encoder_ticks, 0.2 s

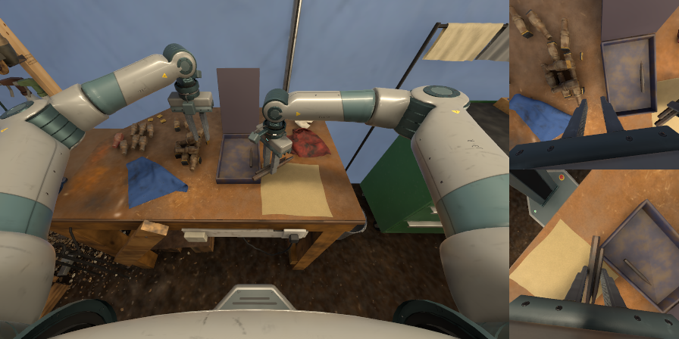R joints 88 24 -96 103 -93 84 -46, 574 -58 123, 0 0 -100, 82 58 0, 32. L joints 84 34 -76 91 -95 101 -124, 662 204 201, 0 0 -100, 1 -100 0, 32. Torso joints 771. Base. Head 0 50. Camera 135 1 639, 64 0 -77, 0 -100 0
3053,2318,961,3222,987,3005,1530,32,3003,2440,1186,3081,964,3195,635,32,771,0,0,2048,2049,2617

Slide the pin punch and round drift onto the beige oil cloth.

3046,2368,959,3289,973,3005,1685,0,2997,2388,1177,3056,951,3184,661,32,771,0,0,2048,2051,2617
